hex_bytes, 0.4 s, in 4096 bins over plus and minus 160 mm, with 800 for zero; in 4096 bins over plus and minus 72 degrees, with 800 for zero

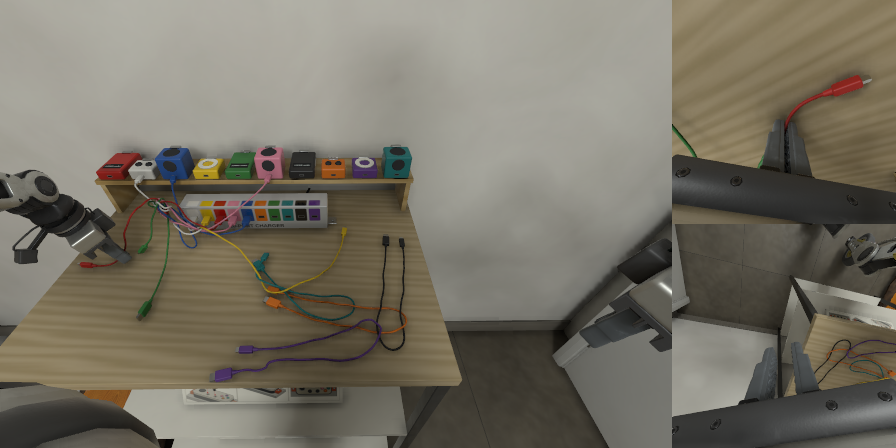R 300 309 165, -8 98 16, -90 0 -44, 19. L -469 486 434, 18 96 19, -73 0 69, 3. Base. Head 25 42. Camera 503, 0 67 74, 100 0 0

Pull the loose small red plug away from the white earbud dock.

800800800800800800D42800800800800800800C9B800800800800800
